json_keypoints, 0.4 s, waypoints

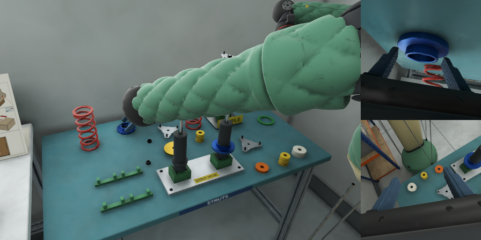R 615 -69 387, -68 18 -71, 25 97 0, 80. L 921 515 28, 0 71 -70, -100 0 0, 80. Camera -136 605 744, 79 -27 -55, -31 -95 2
{"right": {"points": [697.0, -90.9, 472.2, 602.2, -117.8, 387.4, 627.6, -21.0, 387.2]}, "left": {"points": [920.7, 429.8, 112.3, 870.6, 515.0, 27.8, 970.6, 514.9, 27.6]}}

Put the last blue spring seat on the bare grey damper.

{"right": {"points": [696.9, -90.7, 472.2, 602.0, -117.7, 387.5, 627.5, -20.9, 387.2]}, "left": {"points": [921.2, 430.8, 111.8, 888.0, 515.9, 27.3, 953.8, 515.8, 27.0]}}
